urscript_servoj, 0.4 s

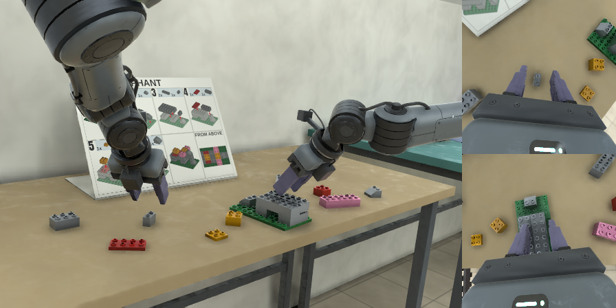R joints 5 29 -57 106 26 -60 -147, 442 -104 73, 63 5 -78, 8 -100 0, 39. L joints 42 41 -70 77 -34 -7 -131, 564 167 64, 37 -50 -78, -80 -60 0, 48. Torso joints 488. Base. Camera -228 649 367, 73 -64 -23, -65 -76 6
servoj([0.0951, 0.5049, -0.9903, 1.8581, 0.4482, -1.0495, -2.5615]) # right
rq_move(149) # right
servoj([0.7349, 0.7195, -1.2135, 1.3505, -0.5893, -0.1143, -2.2780]) # left
rq_move(124) # left
set_torso([0.488])
set_base([0.000, 0.000, 0.0000])

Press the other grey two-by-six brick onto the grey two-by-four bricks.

servoj([0.0895, 0.5011, -0.9814, 1.8474, 0.4285, -1.0386, -2.5524]) # right
rq_move(222) # right
servoj([0.7156, 0.6724, -1.2357, 1.2577, -0.5436, -0.0799, -2.3236]) # left
rq_move(168) # left
